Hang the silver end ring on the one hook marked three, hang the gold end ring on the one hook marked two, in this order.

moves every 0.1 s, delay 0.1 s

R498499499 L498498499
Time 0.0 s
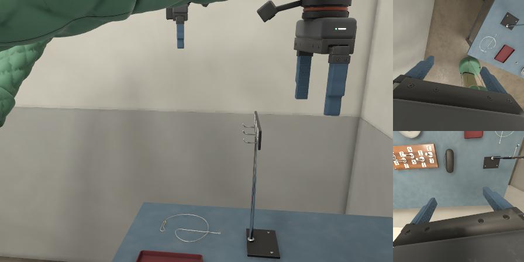C517 R547531381500600500494500600110e442497311 L487516536500600500506500400110e366482572

R494499500500503500500 L499498499
R488500503500507499500
R477502508500514499500
R465503514500521499460
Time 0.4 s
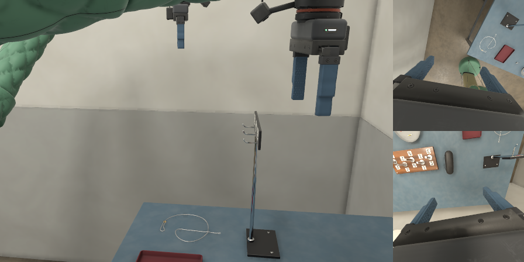C517 R542532383501600500506500600110e440496308 L487516536500600500506500400110e366482572

R457503517499527498460e485485496
R453505519499530498460e482481498
R451505520500531498500e482480500
R451506521500532498460e483480502
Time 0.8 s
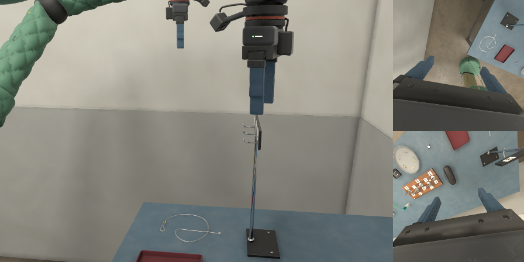C517 R522534392504600497548501588070e429486304 L487515536500600500506500400110e366482572

R452508521500531498460e484481506 L499499498
R453511522499532499463e485481511
R456516523499532499500e490484515
R459521526499532499500e502494514
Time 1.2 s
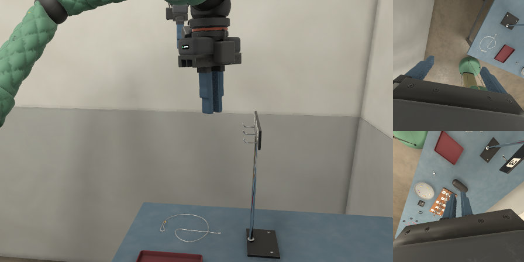C517 R502540402504600494583500555012e420477307 L487516536500600500506500400110e366482572

R465527527499532500500
R472533528498532501500
R478537528498532500500e516500531
R484541529498532500500e524507530
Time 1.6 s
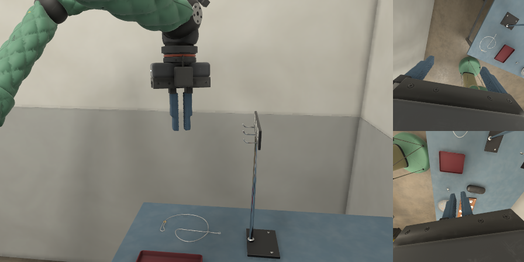C517 R491552413501599489599501516012e420474313 L487516536500600500506500400110e366482572

R492543527499531500500e523506536
R497544526499532500500e523506540
R499544525498531500500e531518534
R500546526498532501500e533521535
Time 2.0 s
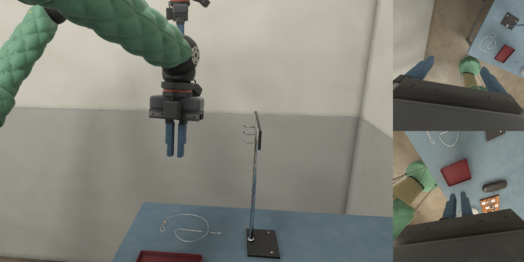C517 R488574427495599487593500463012e431477330 L487516536500600500506500400110e366481572

R501546525499532501500e534526531 L499498498
R501545526499532501500e533529529
R502546526499532501500e531530531
R504544526499532501500e532534527
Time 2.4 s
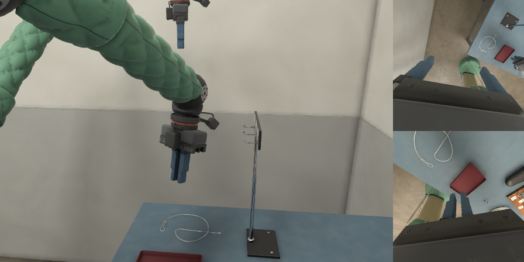C517 R489595439486598489565501424012e443486343 L487516536500600500506500400110e366481572

R506544525499532501500e531535528
R511545523500531501500e531540525
R516545523500527501500e531544523
R520543521500520501500
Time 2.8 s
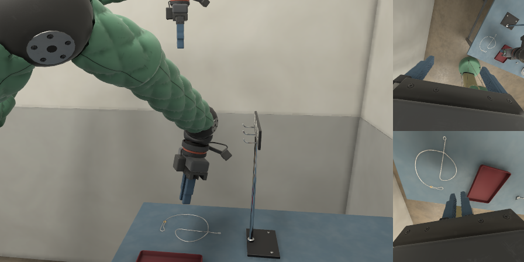C517 R493612449481598494529500404012e451496350 L487516536500600500506500400110e366481572

R524540518500512500500e528548521
R527538515500505500500e529554517
R526531511e522546517
R523524507
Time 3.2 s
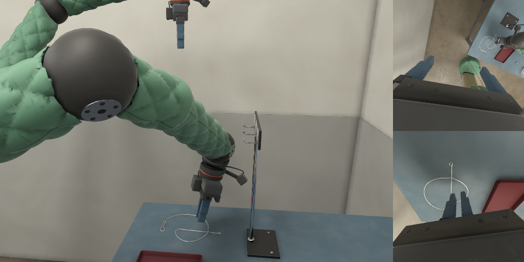C517 R506632457478598497514500401012e464518359 L487516536500600500506500400110e366481572

R518516504
R512509502
R506504500
hold
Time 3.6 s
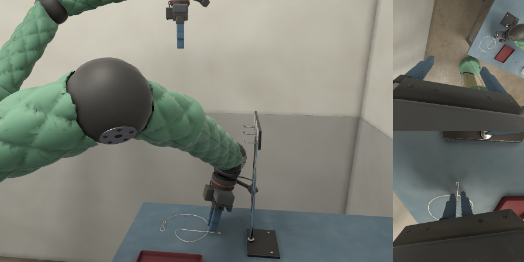C517 R512637459479598497515500401012e466524362 L487515536500600500506500400110e366481572

hold
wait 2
R499498499
R498497498
hold
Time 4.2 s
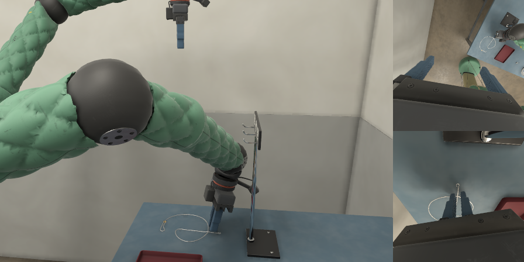C517 R511637459479598497515500401012e466524362 L487516536500600500506500400110e366481572

R499497499
hold
hold
R498503499
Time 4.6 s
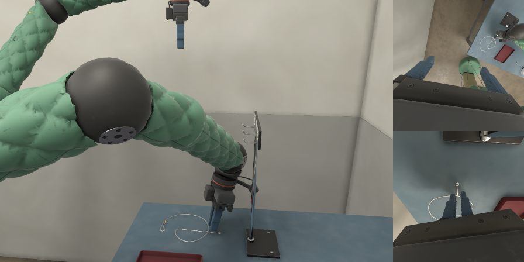C517 R511637459479598497515500401012e466524362 L487515536500600500506500400110e366481572

R498507500
R498508500500501499500
R498507499
R498504499
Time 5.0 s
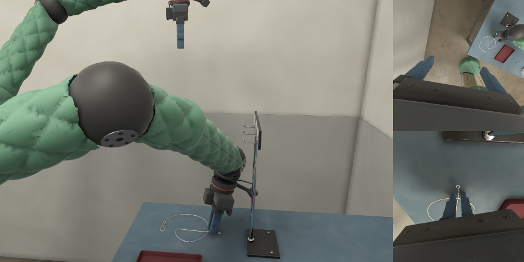C517 R511640459480598497514500401012e467525363 L487516536500600500506500400110e366481572

R499502499
hold
hold
hold
R499501499500500500497
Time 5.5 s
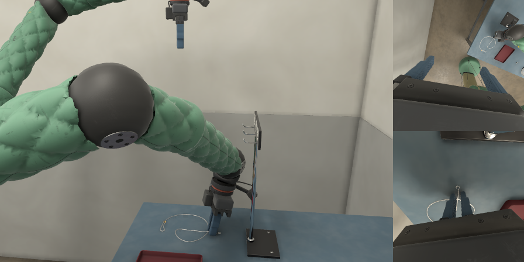C517 R511641459480598497514500401012e467526363 L487516536500600500506500400110e366481572

hold
hold
R499501499
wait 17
R499501499500500500497
hold
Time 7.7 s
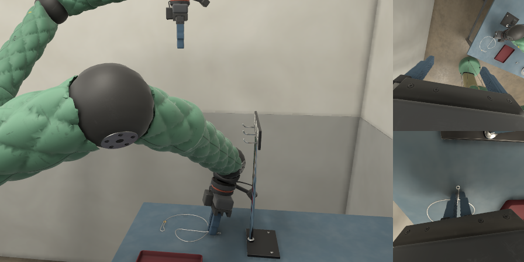C517 R511641459480598497514500401009e467526363 L487515536500600500506500400110e366481572

hold
hold
hold
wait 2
R498497498
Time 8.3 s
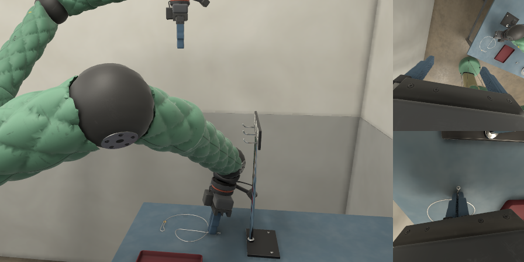C517 R511641459480598497514500401003e467526363 L487515536500600500506500400110e366481572

R497491499501500498500
R495481500501500492497
R494473500502500487500
R494473500502500487500e491478497
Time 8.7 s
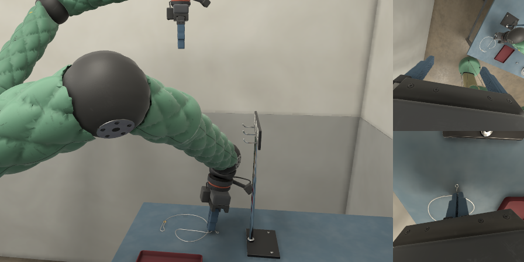C517 R510635459490600499514500401000e463517361 L487516536500600500506500400110e366481572

R496479500502500490500e497493493
R499489500501500494500e502504497
hold
R500500499
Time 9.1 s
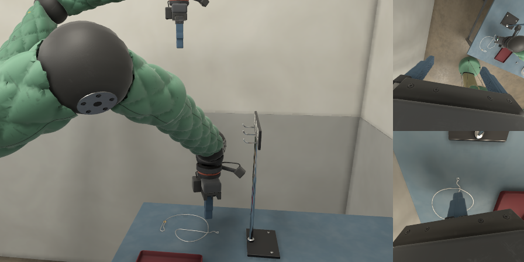C517 R509629460500600500514500401000e462513358 L487515536500600500506500400110e366481572

hold
hold
R498498499500500500515
L498498498
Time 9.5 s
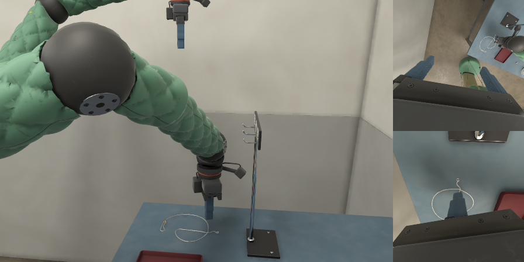C517 R509629460500600500514500401000e461513358 L487515536500600500506500400110e366481572

hold
hold
hold
R500501499
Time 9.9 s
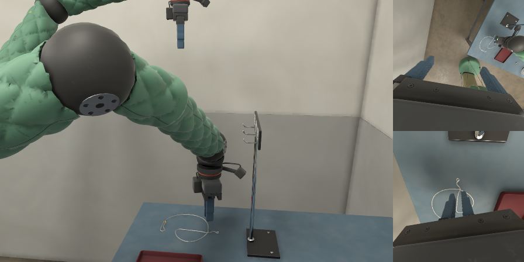C517 R509630460500600500514500401015e462513358 L487516536500600500506500400110e366481572

R502506499500502500500 L498498499
R505512499500503499500
R506515499500503499500
R506515500500502500500
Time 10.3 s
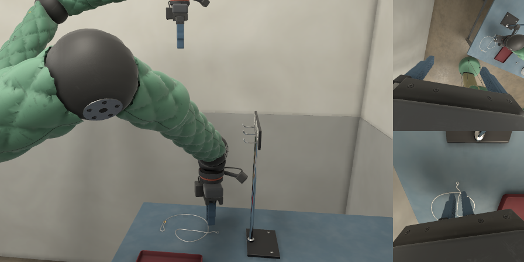C517 R511635460500600500510500401015e463516360 L487516536500600500506500400110e366481572

R504513500
R502510499
R501507498
R500505499
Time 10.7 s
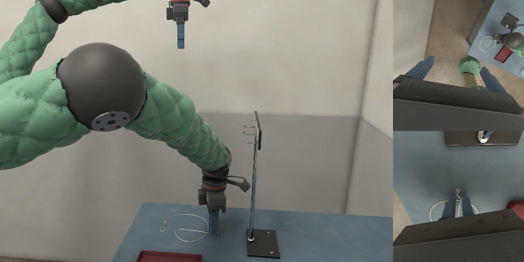C517 R513640460500600500510500400015e465520361 L487516536500600500506500400110e366481572

R499503499
R498501499
R496499498
R494499498
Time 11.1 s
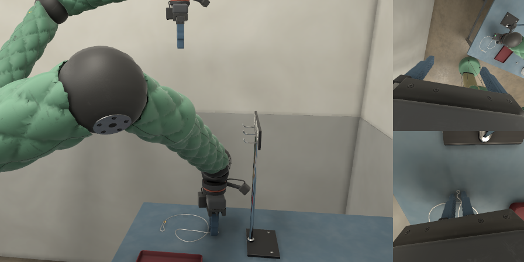C517 R512641460500600500510500400015e465520361 L487516536500600500506500400110e366481572

R493499499
R492498499
R492498499
R495498498
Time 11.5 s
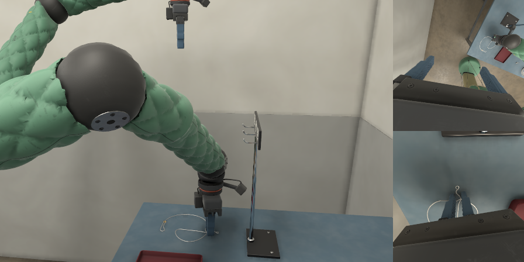C517 R509641460500600500510500400015e464519361 L487516536500600500506500400110e366481572

R497499498
R499499499
R501499499
hold
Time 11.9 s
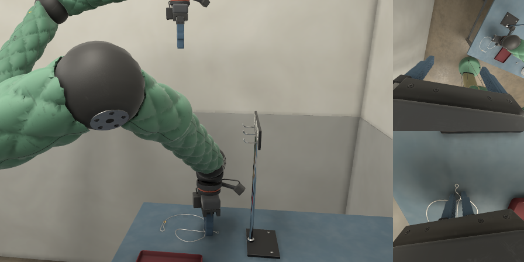C517 R509641460500600500510500400015e464519361 L487516536500600500506500400110e366481572

R500498499
hold
hold
R501499499
R502499500500500500497
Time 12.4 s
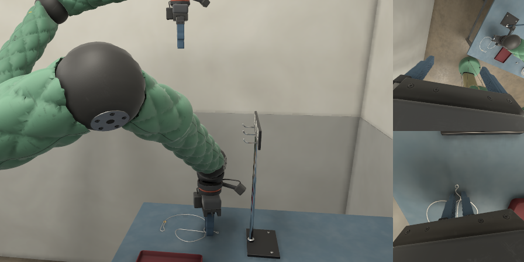C517 R510641460500600500510500400015e464519361 L487516536500600500506500400110e366481572

R502499500500500500496
hold
R500499499501501499497
hold
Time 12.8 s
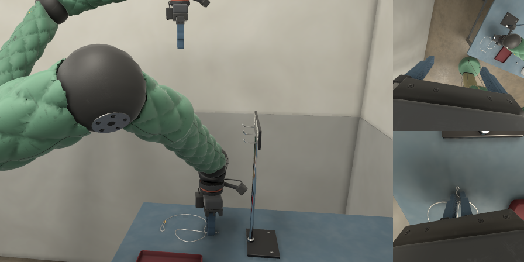C517 R510641460500600500509500400006e464519361 L487516536500600500506500400110e366481572

R499499498500500500497
hold
hold
hold
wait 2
